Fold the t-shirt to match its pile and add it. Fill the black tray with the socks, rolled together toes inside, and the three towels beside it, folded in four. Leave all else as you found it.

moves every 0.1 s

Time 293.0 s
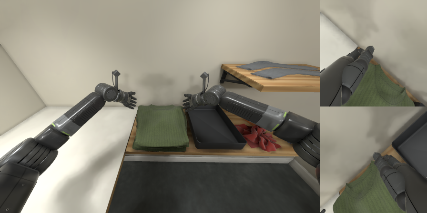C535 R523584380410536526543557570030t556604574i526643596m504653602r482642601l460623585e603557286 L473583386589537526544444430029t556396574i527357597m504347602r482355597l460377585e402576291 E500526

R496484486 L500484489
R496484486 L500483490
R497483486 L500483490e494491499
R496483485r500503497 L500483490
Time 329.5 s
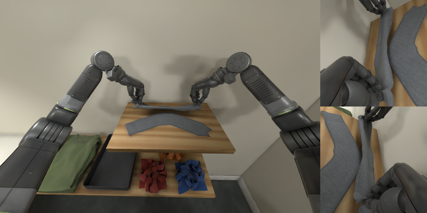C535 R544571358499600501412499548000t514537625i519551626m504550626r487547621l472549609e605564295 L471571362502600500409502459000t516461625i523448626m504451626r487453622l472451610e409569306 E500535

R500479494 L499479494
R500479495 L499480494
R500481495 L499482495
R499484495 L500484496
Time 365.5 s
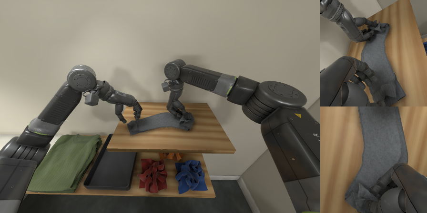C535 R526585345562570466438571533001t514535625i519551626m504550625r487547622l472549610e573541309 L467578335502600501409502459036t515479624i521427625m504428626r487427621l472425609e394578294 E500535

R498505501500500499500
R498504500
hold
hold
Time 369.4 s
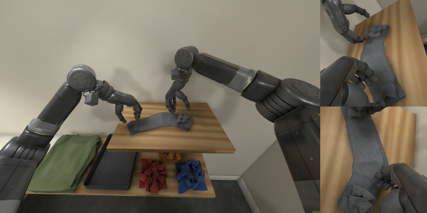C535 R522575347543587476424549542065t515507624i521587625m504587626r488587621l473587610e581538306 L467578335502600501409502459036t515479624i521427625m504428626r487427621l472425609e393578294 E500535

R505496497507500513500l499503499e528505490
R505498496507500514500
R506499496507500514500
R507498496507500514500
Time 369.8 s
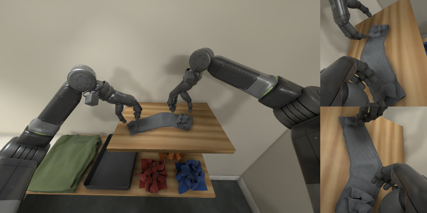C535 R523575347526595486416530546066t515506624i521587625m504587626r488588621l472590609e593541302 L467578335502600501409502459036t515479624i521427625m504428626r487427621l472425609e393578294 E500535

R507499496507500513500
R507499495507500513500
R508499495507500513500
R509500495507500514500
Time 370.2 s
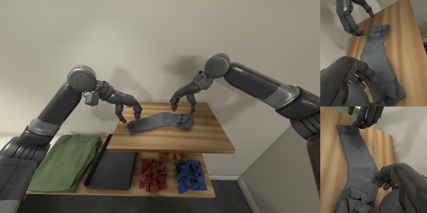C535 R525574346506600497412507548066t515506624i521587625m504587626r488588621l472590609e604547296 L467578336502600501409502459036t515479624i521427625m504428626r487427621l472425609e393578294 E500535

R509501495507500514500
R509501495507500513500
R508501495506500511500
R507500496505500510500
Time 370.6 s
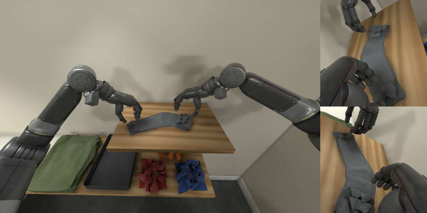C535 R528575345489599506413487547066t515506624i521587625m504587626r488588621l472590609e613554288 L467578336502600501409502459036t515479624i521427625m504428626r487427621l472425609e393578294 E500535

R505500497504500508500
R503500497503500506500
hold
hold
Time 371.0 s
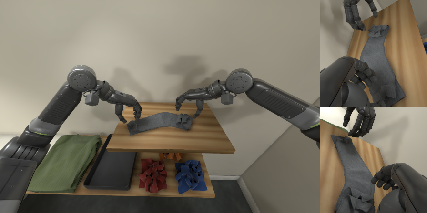C535 R529575344482598510414480547066t515506624i521587625m504587626r488588621l472590609e617557284 L467578336502600501409502459036t515479624i521427625m504428626r487427621l472425609e393578294 E500535

R500499499
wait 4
R499499498
hold
hold
hold
R503499497t500495500i500505500m500506500r500505500l500505499
R506499494t500490500i500510500m500510500r500510500l500508497
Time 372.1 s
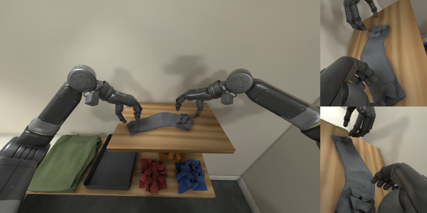C535 R529576344482598510414480547068t515506624i521588625m504588626r488589621l472591608e617557284 L467578336502600501409502459036t515479624i521427625m504428626r487427621l472425609e393578294 E500535

R511499492500500499500l500507497
R513500490
R514501489499500499500
R514501489499500499500e510497488
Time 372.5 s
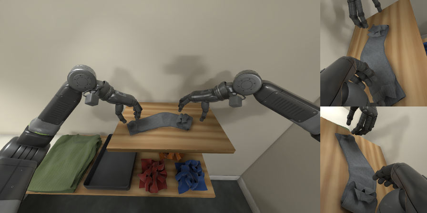C535 R533576341483598510414480547085t515496624i521597625m504597626r488598621l473596607e620557280 L467578336502600501409502459036t515479624i521427625m504428626r487427621l472425609e393578294 E500535

R514501490499500498500
R513502491
R512503491
R512503491499501499500
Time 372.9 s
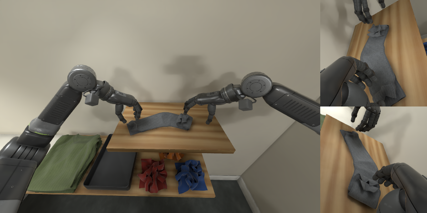C535 R539577337485598508414483547086t515496624i521597625m504597626r488598621l473596607e624557275 L467578336502600501409502459036t515479624i521427625m504428626r487427621l472425609e393578294 E500535

R513504491499501498500
R513505492
R512508492
R510510493499500499500
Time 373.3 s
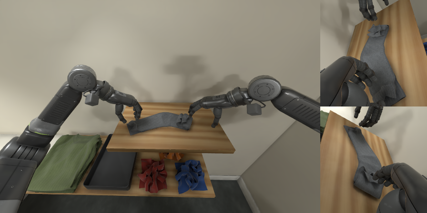C535 R544579335486599508414484548086t515496624i521597625m504597626r488598621l473596607e626558270 L467578336502600501409502459036t515479624i521427625m504428626r487427621l472425609e393578295 E500535

R504513496499499498500
R499514500499499498500
R493511503
R490506504500501499500
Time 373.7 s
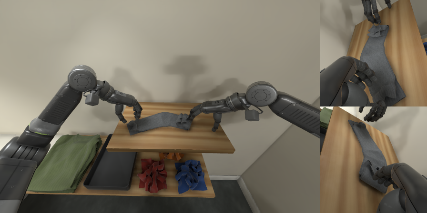C535 R545585334488599506413487547086t515496624i521597625m504597626r488598621l473596607e626559270 L467578336502600501409502459036t515479624i521427625m504428626r487427621l472425609e393578295 E500535

R487502505
R484500506
R483500507
R483500507
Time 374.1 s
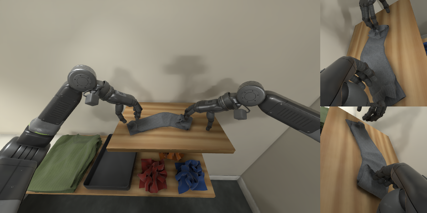C535 R540586337489599506413487548086t515496624i521597625m504597626r488598621l473596607e623560275 L467578336502600501409502459036t515479624i521427625m504428626r487427621l472425609e393578295 E500535

R484500508
R485500508500500500500
R485500506e489496514
R485500506500500499500
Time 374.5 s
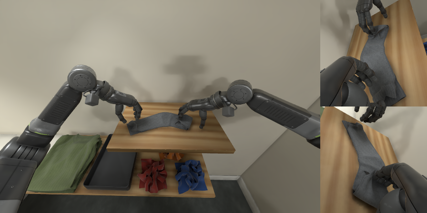C535 R534587340489599506413488548086t515496624i521597625m504597626r488598621l473596607e619559281 L467578336502600501409502459036t515479624i521427625m504428626r487427621l472425609e393578294 E500535

R485499507500500499500
R485500507
R486499506
R488499504
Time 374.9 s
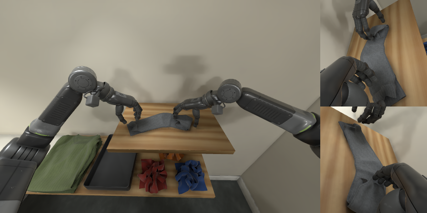C535 R528588344490599506413489548086t515496624i521597625m504597626r488598621l473596607e615560286 L467579336502600501409502459036t515479624i521427625m504428626r487427621l472425609e393579294 E500535

R491498503
R494498502
R497499501500500499500
hold
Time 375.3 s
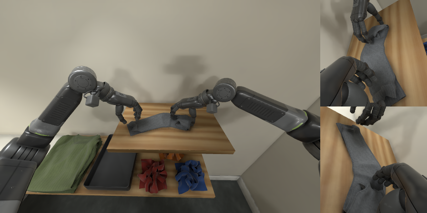C535 R525588345490599506413489548086t515496624i521597625m504597626r488598621l473596607e613559288 L467579336502600501409502459036t515479624i521427625m504428626r487427621l472425609e393579294 E500535

hold
hold
R501500498 L500497499
R501502499499500500500
R501503499
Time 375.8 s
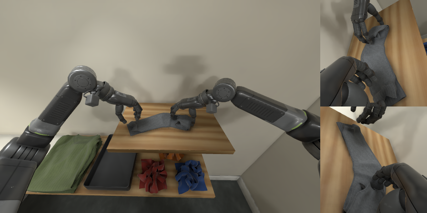C535 R525588345491599505413490548086t515496624i521597625m504597626r488598621l473596607e613560288 L467578336502600501409502459036t515479624i521427625m504428626r487427621l472425609e393578294 E500535

hold
hold
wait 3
R500500499
hold
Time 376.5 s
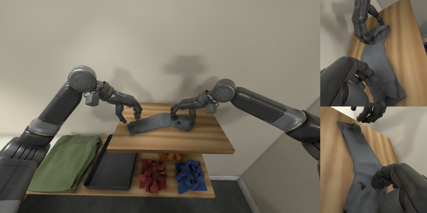C535 R525589345491599504413490548086t515496624i521597625m504597626r488598621l473596607e613560288 L467578336502600501409502459036t515479624i521427625m504428626r487427621l472425609e393578294 E500535

hold
R500500499
hold
hold
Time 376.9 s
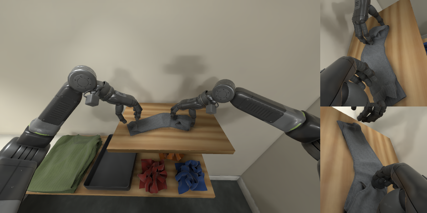C535 R525589345491599504413490548086t515496624i521597625m504597626r488598621l473596607e613560288 L467578336502600501409502459036t515479624i521427625m504428626r487427621l472425609e393578294 E500535

R499499499500499499500t500503500i500498500m500498500r500497500l500497501
R498498499501499499500t500508500i500492500m500493500r500492500l500492503
R498498500t500512500i500488500m500489500r500487500l500488502
R498499500t500512500i500489500m500488500r500487500l499488501
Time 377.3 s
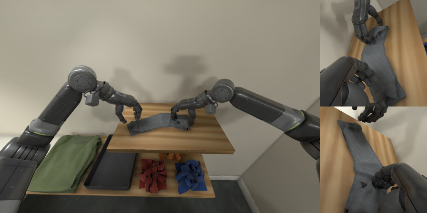C535 R525589345492600505412490547072t515503624i521589626m504591626r488590621l473587610e613560289 L467578336502600501409502459036t515479624i521427625m504428626r487427621l472425609e393578294 E500535

R498499500500500501500t500512500i500489500m500488500r500488500
Rt500511500i500488500m500488500r500488500l500491499
R499499499t500511500i500488500m500488500r500488500l500490499
R498499499501500501500t500510500i500488500m500487500r500488500l500490500
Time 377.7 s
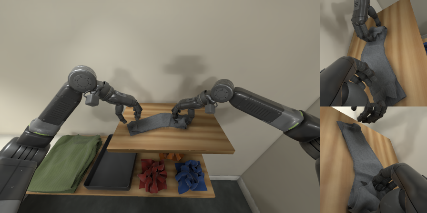C535 R524589346491599505413490547040t515518624i521573626m504574626r488573621l472572609e612560289 L467578336502600501409502459036t515479624i521427625m504428626r487427621l472425609e393578294 E500535

Rt500510500i500487500m500487500r500488500l500495500
R499498500t500510500i500494500m500494500r500495500l500495500
R499499500t500509500i500494500m500495500r500495500l500496500
R498499500500500501500t500503499i500496499m500497499r500493500l500492500
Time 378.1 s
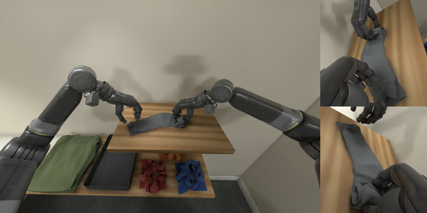C535 R524589346490599506413488547020t515529625i521564626m504564626r488564622l472565609e612560289 L467578336502600501409502459036t515479624i521427625m504428626r487427621l472425609e393578294 E500535

Rt501507498i500493499m500494499r500491500l500492500
R499498499500500500500t501510497i500492498m500493498r500493500l500493500
R499498499500500498500m500495499r500496500
R498498500499500497500i500495499r500498500
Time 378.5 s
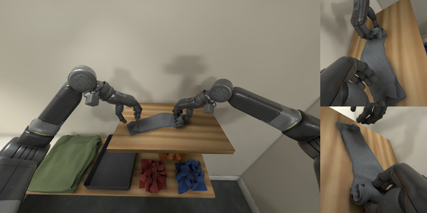C535 R523589346491599505412489547010t516533623i521558625m504559625r488556622l472557609e612560289 L467578336502600501409502459036t515479624i521427625m504428626r487427621l472425609e393578294 E500535

R498498500498500496500m500497499r500498500l501498500
R498497500497500495500t500503499i500497499r500498500
R498497500497500494500t500502500i500498500m500498500r500498500l500498500
R498497500496500493500t500501500i500499500
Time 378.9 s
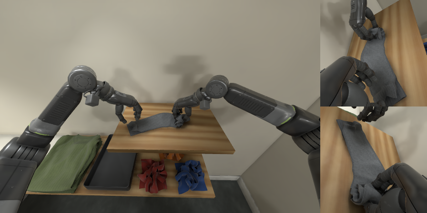C535 R523588346498600501412498548011t516532624i521557625m504559625r488554622l472555609e609558292 L467578336502600501409502459036t515479624i521427625m504428626r487427621l472425609e393578294 E500535

R497496500495500490500t499501500
R496496500494500487500m500498500r500498500l500499500
R495497501493500485500
R494497502491500484500t500501500
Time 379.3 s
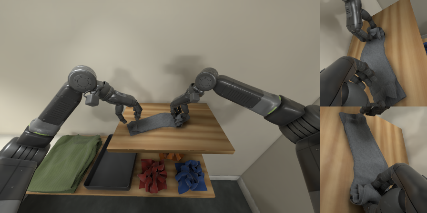C535 R522587347513599494413514547012t515531624i521557625m504558626r487552622l472554609e601553298 L467578336502600501409502459036t515479624i521427625m504428626r487427621l472425609e393578294 E500535

R495497502491500484500l500499500
R495497501492500484500
R496498500493500485500
R496498501493500485500
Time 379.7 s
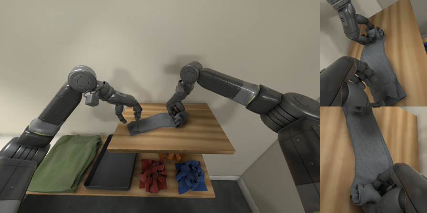C535 R521587347536591481420541543013t516530624i521557625m504557626r487552622l472553609e589547305 L467578336502600501409502459036t515479624i521427625m504428626r487427621l472425609e393578294 E500535

R496499501492500485500r500499500
R496499501492500485500e466487510
R496499501493500486500
R497499501493500486500
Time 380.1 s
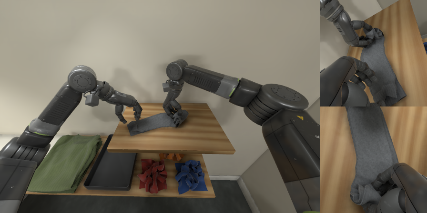C535 R520586348553580471430560538012t516530624i521557625m504557626r487551622l472553609e576543309 L467578336502600501409502459036t515479624i521427625m504428626r487427621l472425609e393578294 E500535

R498500500493500487500
R498499500494500488500
hold
R500499499499499497500i500499500
